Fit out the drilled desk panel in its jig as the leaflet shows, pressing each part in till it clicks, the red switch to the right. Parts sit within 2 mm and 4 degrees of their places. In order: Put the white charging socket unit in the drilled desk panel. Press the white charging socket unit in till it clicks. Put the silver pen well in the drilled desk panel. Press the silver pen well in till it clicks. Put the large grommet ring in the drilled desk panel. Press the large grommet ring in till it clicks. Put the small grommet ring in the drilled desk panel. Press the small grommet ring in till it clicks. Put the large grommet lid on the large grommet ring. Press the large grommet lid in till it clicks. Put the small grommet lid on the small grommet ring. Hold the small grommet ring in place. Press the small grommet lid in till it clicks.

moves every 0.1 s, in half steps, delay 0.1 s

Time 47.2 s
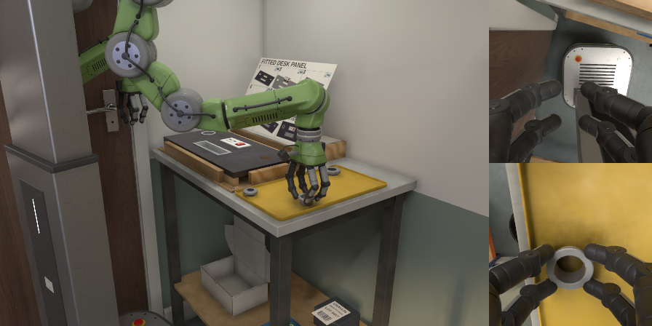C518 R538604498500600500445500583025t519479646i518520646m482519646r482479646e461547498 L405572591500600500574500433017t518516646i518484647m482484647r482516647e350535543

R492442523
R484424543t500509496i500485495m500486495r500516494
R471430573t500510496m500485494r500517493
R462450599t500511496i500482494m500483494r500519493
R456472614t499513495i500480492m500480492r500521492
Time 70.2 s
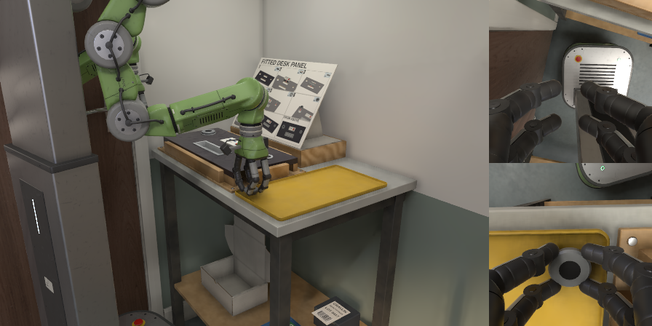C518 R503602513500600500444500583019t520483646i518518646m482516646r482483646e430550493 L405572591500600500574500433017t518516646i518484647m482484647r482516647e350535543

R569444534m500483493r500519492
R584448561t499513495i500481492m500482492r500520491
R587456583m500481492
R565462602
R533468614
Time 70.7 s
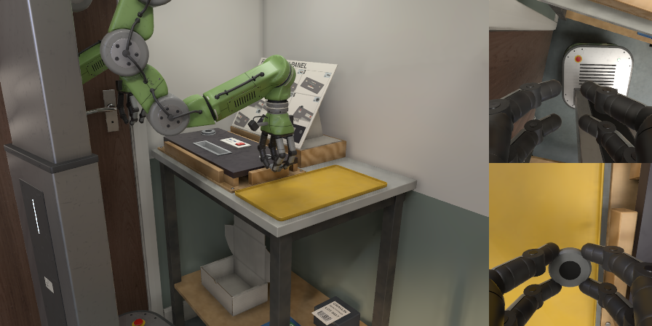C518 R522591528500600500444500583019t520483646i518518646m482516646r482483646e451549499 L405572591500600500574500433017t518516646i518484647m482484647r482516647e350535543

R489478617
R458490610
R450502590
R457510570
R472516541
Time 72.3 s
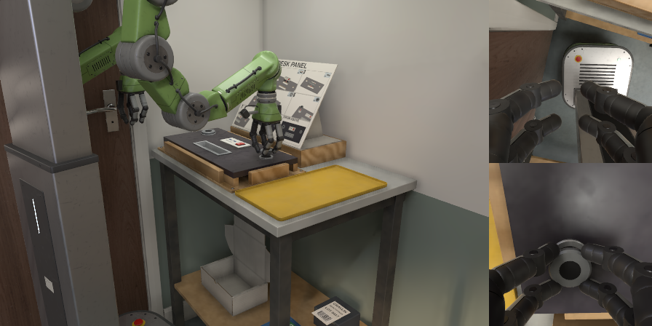C518 R514592561500600500444500583018t520483646i518517646m482516646r482483646e460550510 L405572591500600500574500433017t518516646i518484647m482484647r482516647e350535543

R499508497i501481493m501481492r501520492
R498504499i501481493m501481492r501520492
R500502500i502481493m502481492r502520492
Ri502481492m502481492r502520492
Rt498513495i502481492m502481492r502520492
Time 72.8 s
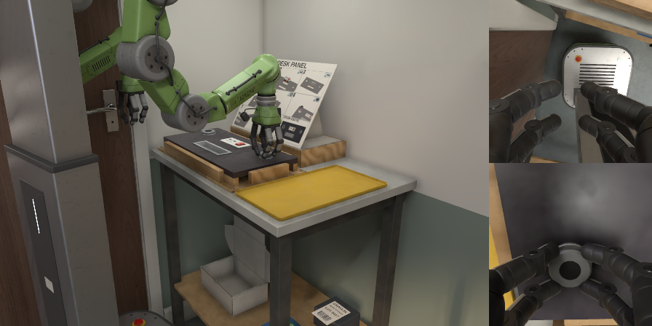C518 R515593561500600500444500583018t520483646i518517646m482516646r482483646e460551510 L405572591500600500574500433017t518516646i518484647m482484647r482516647e350535543

Ri502481492m502481492r502520492
Ri502481492m502481492r502520492
Rt499507498i501490497m501490497r501510497
Rt501500500i500499500m500499500r500501500
Rt500499500i500501500m500501500r500499500
Rt500499500i500501500m500502500r500499500
Rt499498500i500502500m500502500r500499500
Rt499498500i500503500m500503500r500498500
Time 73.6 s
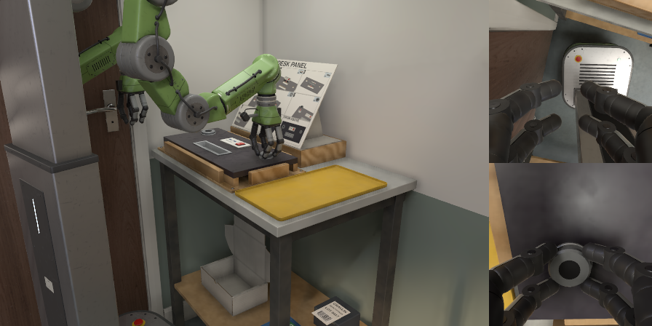C518 R515593561500600500444500583022t520481646i518519646m482517646r482481647e460551510 L405572591500600500574500433017t518516646i518484647m482484647r482516647e350535543

Rt499494499i500507500m500509500r500493499
Rt499493499i500508500m500511500r500493499
Rt499495500i500505500m500507500r500495500
Rt499499501i500501501m500502501r500498501
R498492499r500500501
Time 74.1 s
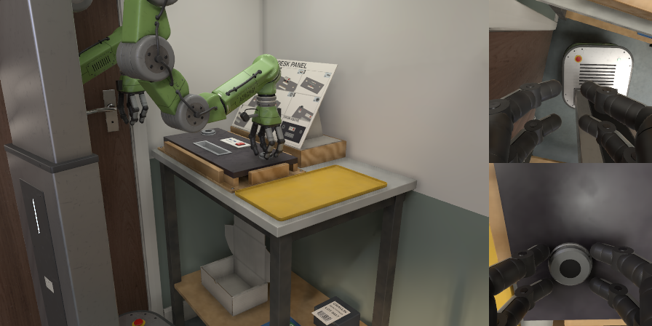C518 R515594561500600500444500583038t519473646i518527646m482527646r482474646e460551510 L405572591500600500574500433017t518516646i518484647m482484647r482516647e350535543

R498480499i500499500m500499500
R507478488
R521488467
R522500463
R511506481
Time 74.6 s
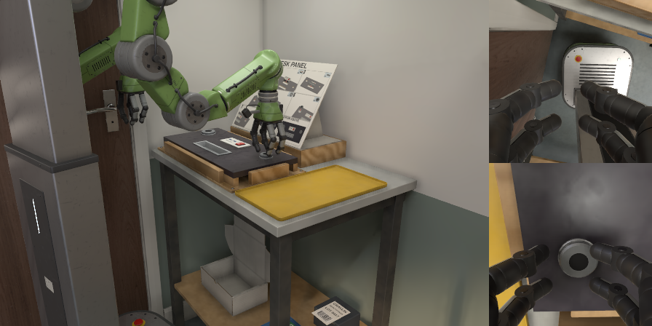C518 R517590557500600500444500583036t518474647i518526646m482526646r482474647e461549509 L405573591500600500574500433017t518516646i518484647m482484647r482516647e350535543

R502508494
R498512499
R498514499
R499520497i500501501
R499520497m500501501
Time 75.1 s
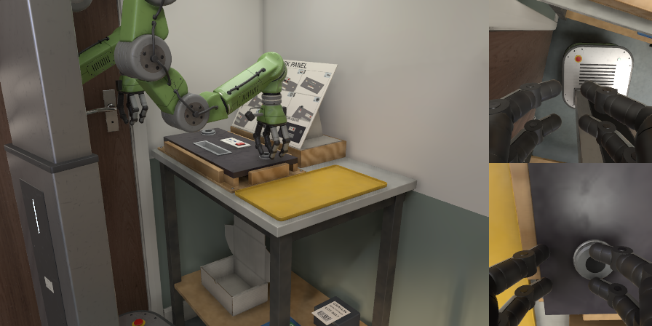C518 R518592556500600501444499583035t518474647i518525645m482525645r482474647e461550509 L404572591500600500574500433017t518516646i518484647m482484647r482516647e350535543

Rm500502502
Ri500503503
Ri500504503m500503503
Rm500504503
R501510496t500494500i500511503m500511503r500495500
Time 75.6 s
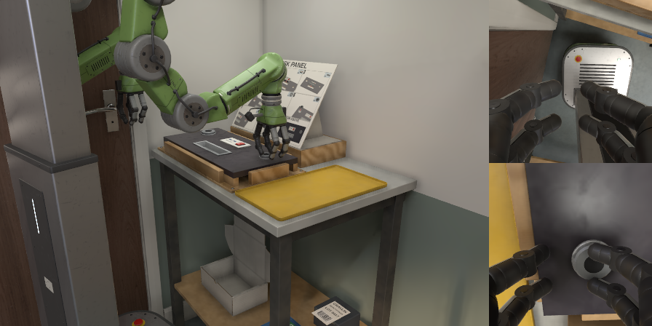C518 R518592556500600502444498583034t518474647i518524645m482524646r482474647e461550509 L404572591500600500574500433017t518516646i518484647m482484647r482516647e350535543

R501494496t500489500i500519502m500519502r500489500
R499480497t500485500i500527501m500527501r500484500
R496466501t500483500i500527499m500528498r500482500
R478454501t500483500i500516499m500516498r500482500
R451442499t500484500i500510499m500510499r500483500
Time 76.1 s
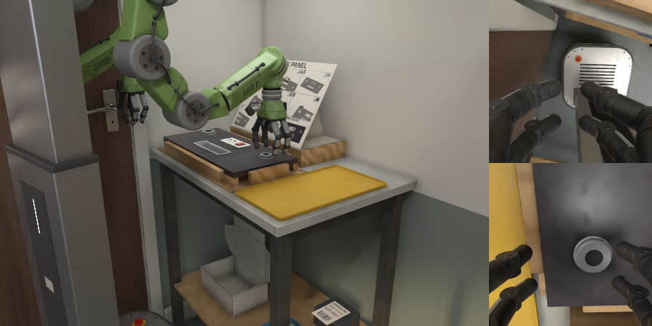C518 R517585555500600500444500583087t518452647i518555647m482555647r482453647e460547509 L405573591500600500574500433017t518516646i518484647m482484647r482516647e350535543

R433446497i500504500m500504500
R429464497
R441482500
R461494501
R478498501
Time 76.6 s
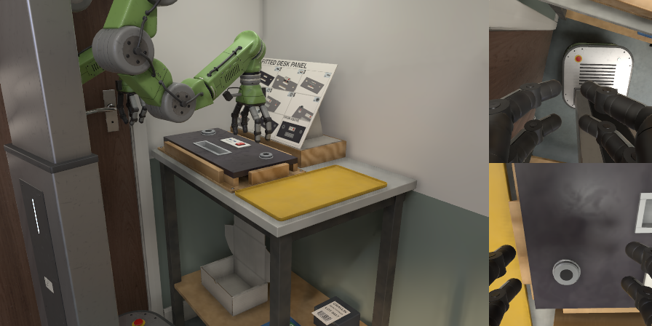C518 R501577555501600500444500583101t518442647i518559647m482558647r482442647e452542503 L404572591500600500574500433017t518516646i518484647m482484647r482516647e350535543

hold
hold
hold
hold
hold
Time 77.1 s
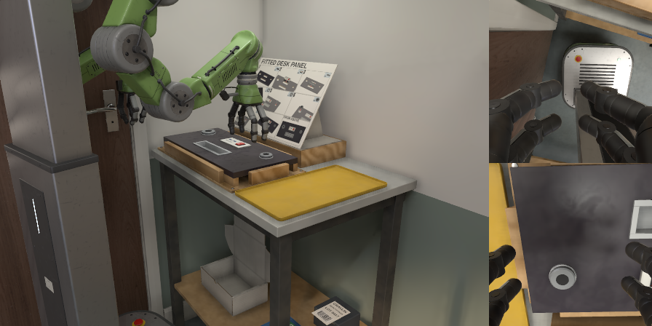C518 R500577555500600500444500583101t518442647i518559647m482558647r482442647e452542503 L405572591500600500574500433017t518516646i518484647m482484647r482516647e350535543

hold
hold
hold
hold
hold
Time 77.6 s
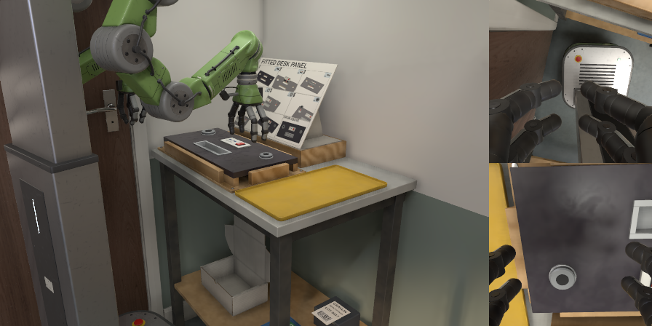C518 R500577555500600500444500583101t518442647i518559647m482558647r482442647e452542503 L405572591500600500574500433017t518516646i518484647m482484647r482516647e350535543

done
